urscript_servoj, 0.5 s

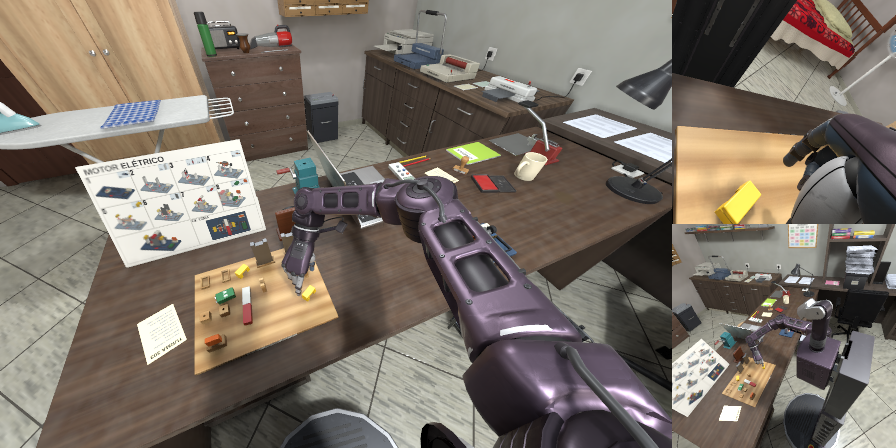R joints 84 16 -111 66 132 -76 -109, 459 -12 81, -1 -1 -100, -84 55 0, 42, tips 13 2 104, 12 77 105, 5 37 62, -9 34 55, -18 32 50. Torso joints 660. Base. Head -13 46. Camera 131 -18 613, 68 -15 -72, -22 -98 0
servoj([1.4623, 0.2783, -1.9308, 1.1517, 2.2999, -1.3290, -1.8990])
rq_move(121)
set_thumb([0.013, 0.002, 0.104])
set_index([0.012, 0.077, 0.105])
set_middle([0.005, 0.037, 0.062])
set_ring([-0.009, 0.034, 0.055])
set_little([-0.018, 0.032, 0.050])
set_torso([0.660])
set_base([0.000, 0.000, 0.0000])
set_head([-0.2189, 0.7994])

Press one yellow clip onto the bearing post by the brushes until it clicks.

servoj([1.4274, 0.2522, -1.9326, 1.1128, 2.2792, -1.3156, -1.9206])
rq_move(119)
set_thumb([0.013, 0.001, 0.105])
set_little([-0.018, 0.032, 0.049])
set_torso([0.661])
set_base([0.000, 0.000, -0.0002])
